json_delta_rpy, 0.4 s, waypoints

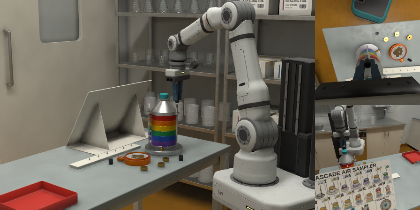R 74 -470 243, 1 0 -100, 93 37 0, 15. Base. Camera 1144 1181 621, -50 -84 -20, -86 51 0

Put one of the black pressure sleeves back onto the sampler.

{"arm": {"position": {"x": 0.7, "y": 0.1, "z": -3.4}, "rotation": {"roll": -0.1, "pitch": -0.1, "yaw": 0.0}, "grip": 0.08}}
